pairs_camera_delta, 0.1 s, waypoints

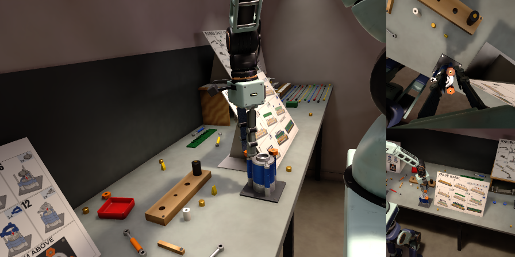R 152 50 697, 12 94 30, -25 -27 93, 25. Base. Camera 411, -12 -94 -31

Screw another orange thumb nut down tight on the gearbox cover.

position x=+0 y=+1 z=+0 rotation rx=+3.5 ry=+26.6 rz=+8.1 grip=-25 | base forward=+0 left=+0 turn_left=+0.0
